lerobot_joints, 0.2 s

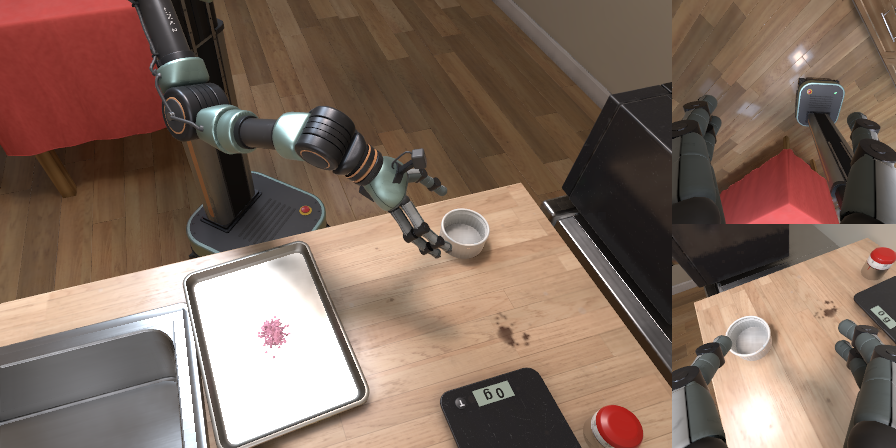R joints 36 26 76 -135 66 -117, 737 -359 151, 74 27 -62, 34 -94 0, 108, tips 0 -63 145, 12 62 147, -12 62 147. L joints -6 142 118 -44 62 -71, 411 362 302, 0 0 -100, 0 -100 0, 126, tips 0 75 145, 12 -74 147, -12 -74 147. Torso joints 778. Camera 836 -880 763, -30 55 -78, 88 48 -1
{"right_j1.pos": 35.7, "right_j2.pos": 25.7, "right_j3.pos": 75.9, "right_j4.pos": -134.8, "right_j5.pos": 65.7, "right_j6.pos": -117.2, "right_grip.pos": 86, "right_thumb_x.pos": 0.0, "right_thumb_y.pos": -63.2, "right_thumb_z.pos": 145.5, "right_index_x.pos": 11.5, "right_index_y.pos": 61.9, "right_index_z.pos": 146.7, "right_middle_x.pos": -11.5, "right_middle_y.pos": 61.7, "right_middle_z.pos": 146.8, "left_j1.pos": -6.3, "left_j2.pos": 141.6, "left_j3.pos": 117.9, "left_j4.pos": -44.1, "left_j5.pos": 62.5, "left_j6.pos": -70.9, "left_grip.pos": 100, "left_thumb_x.pos": 0.0, "left_thumb_y.pos": 75.2, "left_thumb_z.pos": 145.4, "left_index_x.pos": 11.5, "left_index_y.pos": -74.1, "left_index_z.pos": 146.5, "left_middle_x.pos": -11.5, "left_middle_y.pos": -74.1, "left_middle_z.pos": 146.5, "t1.pos": 778.2}

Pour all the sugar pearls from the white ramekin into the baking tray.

{"done": true}
